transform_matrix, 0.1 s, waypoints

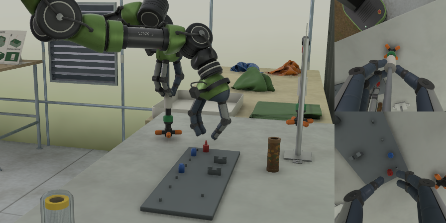R 634 -127 66, -8 7 -99, -74 67 11, 26, tips 0 -22 146, 12 21 147, -12 21 147. L 544 33 143, -1 -4 -100, 70 71 -4, 10, tips 0 17 145, 12 -14 146, -12 -6 145. Base. Camera 454 -1258 380, 6 97 -22, 100 -6 1
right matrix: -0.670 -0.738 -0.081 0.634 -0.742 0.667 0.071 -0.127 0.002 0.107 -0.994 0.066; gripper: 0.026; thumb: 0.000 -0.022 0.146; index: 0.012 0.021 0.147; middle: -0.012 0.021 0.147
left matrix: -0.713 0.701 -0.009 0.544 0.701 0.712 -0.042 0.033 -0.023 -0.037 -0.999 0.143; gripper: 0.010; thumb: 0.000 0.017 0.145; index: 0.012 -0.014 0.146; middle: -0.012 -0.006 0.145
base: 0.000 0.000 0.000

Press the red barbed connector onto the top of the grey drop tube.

right matrix: -0.671 -0.737 -0.081 0.634 -0.742 0.667 0.071 -0.127 0.002 0.108 -0.994 0.031; gripper: 0.025; index: 0.012 0.020 0.147
left matrix: -0.713 0.701 -0.008 0.545 0.700 0.712 -0.042 0.034 -0.024 -0.036 -0.999 0.144; gripper: 0.000; thumb: 0.000 -0.017 0.125; index: 0.012 0.021 0.124; middle: -0.012 0.009 0.138
